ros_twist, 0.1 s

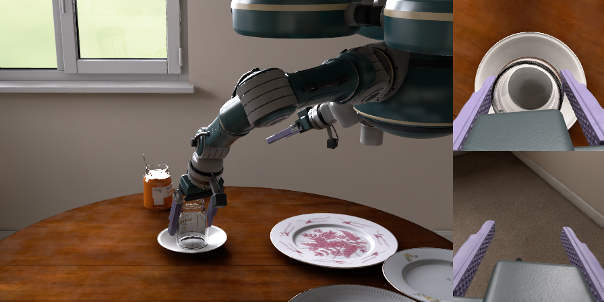R 495 -157 105, 85 8 -51, 9 -100 0, 80. L 308 364 45, 41 -10 -91, -25 -97 0, 76. Camera -558 1130 560, 67 -68 -29, -71 -70 0

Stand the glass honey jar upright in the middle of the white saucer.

right_twist: {linear: {x: 0.000, y: 0.000, z: 0.000}, angular: {x: 0.00, y: 0.00, z: 0.00}}
right_gripper: {position: 0.080}
left_twist: {linear: {x: 0.000, y: 0.000, z: 0.000}, angular: {x: 0.00, y: 0.00, z: 0.00}}
left_gripper: {position: 0.080}
